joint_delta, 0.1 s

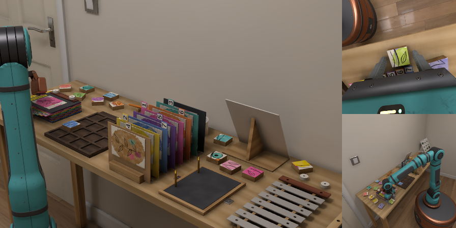R joints -48 5 109 6 69 57, 449 464 24, -10 2 -99, 18 98 0, 71. Camera -798 -1003 817, 79 47 -40, 51 -86 0

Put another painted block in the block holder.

R500501500500500500460
